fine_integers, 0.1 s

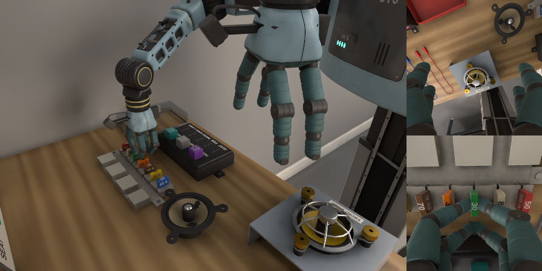R 537 -217 878, 1 0 -100, 40 -92 0, 1, tips 18 -8 129, 19 9 130, -19 5 129, -19 -4 129. L 377 165 1156, 0 0 -100, 0 -100 0, 112, tips 19 66 131, 19 -66 131, -19 -66 131, -19 66 131. Base. Camera 536 452 1328, -21 -83 -52, -97 24 1
53659,-21654,87834,-30723,-6463,-100,135,1833,-844,12904,1857,912,13016,-1857,456,12928,-1857,-426,12926,37688,16506,115607,-31414,-9,27,11170,1857,6610,13105,1857,-6606,13105,-1857,-6606,13105,-1857,6614,13102,0,0,0

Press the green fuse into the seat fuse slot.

53622,-21627,89029,-30722,-6464,-102,9,1843,2399,10471,1857,-3664,8556,-1857,-3733,8537,-1857,3755,8535,37680,16532,115604,-31413,-10,34,11170,1857,6610,13105,1857,-6606,13105,-1857,-6606,13105,-1857,6614,13102,-18,-16,0
